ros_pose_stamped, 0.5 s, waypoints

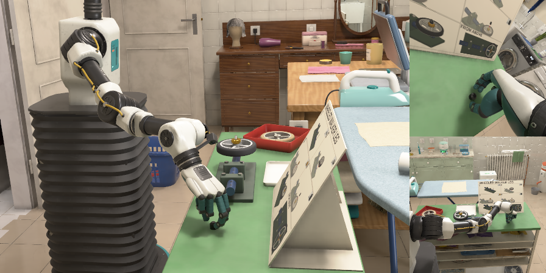R 533 -691 25, 0 0 -100, 77 -64 0, 32, tips 15 23 124, 24 70 125, 6 70 125, -10 40 66, -21 39 59. Base. Camera 717 -1854 588, -16 95 -29, 99 15 -4
pose: {position: {x: 0.5332, y: -0.6908, z: 0.0254}, orientation: {x: 0.906, y: 0.423, z: 0.001, w: 0.000}}
gripper: {position: 0.0317}
thumb: {thumb_x: 0.0154, thumb_y: 0.0233, thumb_z: 0.1240}
index: {index_x: 0.0235, index_y: 0.0701, index_z: 0.1252}
middle: {middle_x: 0.0063, middle_y: 0.0700, middle_z: 0.1254}
ring: {ring_x: -0.0100, ring_y: 0.0404, ring_z: 0.0664}
little: {little_x: -0.0213, little_y: 0.0387, little_z: 0.0593}
base: {forward: 0.0000, left: 0.0000, turn_left: 0.000}

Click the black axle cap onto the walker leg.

pose: {position: {x: 0.5327, y: -0.6905, z: 0.0161}, orientation: {x: 0.906, y: 0.423, z: 0.001, w: 0.000}}
gripper: {position: 0.0230}
thumb: {thumb_x: 0.0154, thumb_y: 0.0283, thumb_z: 0.1240}
index: {index_x: 0.0235, index_y: 0.0661, index_z: 0.1252}
middle: {middle_x: 0.0063, middle_y: 0.0650, middle_z: 0.1254}
ring: {ring_x: -0.0100, ring_y: 0.0405, ring_z: 0.0667}
little: {little_x: -0.0211, little_y: 0.0387, little_z: 0.0593}
base: {forward: -0.0001, left: -0.0001, turn_left: 0.000}
